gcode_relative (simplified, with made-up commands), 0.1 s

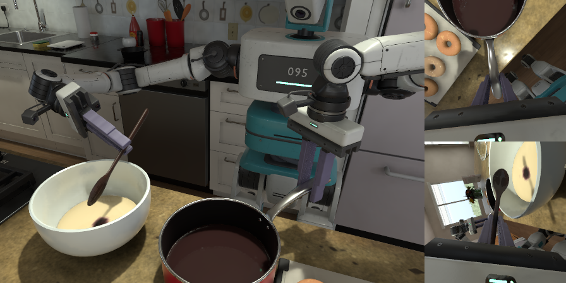R 463 -313 166, 19 92 -34, -39 -24 -89, 15. L 403 76 111, 0 0 -100, -64 -77 0, 26. Camera 930 56 496, -82 -30 -49, -34 94 1

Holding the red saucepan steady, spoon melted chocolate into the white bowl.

T1 G91 G1 X-1.7 Y2.9 Z2.8 A-7.7 B-2.3 C3.1 S0.0
T2 G91 G1 X0.0 Y0.0 Z0.0 A0.0 B0.0 C0.0 S0.3
